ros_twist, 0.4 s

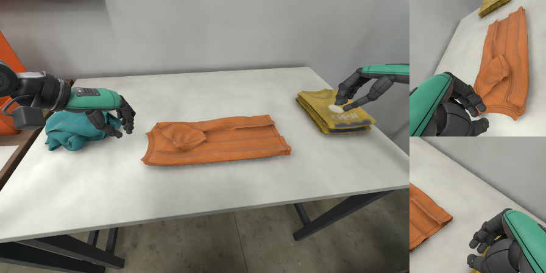R 524 -407 142, 0 29 -96, 93 36 11, 8, tips 14 36 125, 21 58 126, 4 59 125, -13 59 122, -28 61 109. L 488 173 108, 6 -9 -99, -57 82 -11, 8, tips 15 -35 124, 21 -58 126, 4 -58 125, -13 -59 121, -28 -61 110. Base. Head -4 36. Camera 175 -6 422, 67 -6 -74, -7 -100 1

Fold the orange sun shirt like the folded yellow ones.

right_twist: {linear: {x: -0.041, y: 0.062, z: -0.052}, angular: {x: 0.56, y: 0.11, z: 0.17}}
right_gripper: {position: 0.008}
right_thumb: {thumb_x: 0.000, thumb_y: 0.000, thumb_z: 0.000}
right_index: {index_x: 0.000, index_y: 0.000, index_z: 0.000}
right_middle: {middle_x: 0.000, middle_y: 0.000, middle_z: 0.000}
right_ring: {ring_x: 0.000, ring_y: 0.000, ring_z: 0.000}
right_little: {little_x: 0.000, little_y: 0.000, little_z: 0.000}
left_twist: {linear: {x: 0.000, y: 0.000, z: 0.000}, angular: {x: 0.00, y: 0.00, z: 0.00}}
left_gripper: {position: 0.008}
left_thumb: {thumb_x: 0.000, thumb_y: 0.000, thumb_z: 0.000}
left_index: {index_x: 0.000, index_y: 0.000, index_z: 0.000}
left_middle: {middle_x: 0.000, middle_y: 0.000, middle_z: 0.000}
left_ring: {ring_x: 0.000, ring_y: 0.000, ring_z: 0.000}
left_little: {little_x: 0.000, little_y: 0.000, little_z: 0.000}
cmd_vel: {linear: {x: 0.000, y: 0.000}, angular: {z: 0.000}}
head: {pan: 0.00, tilt: 0.00}
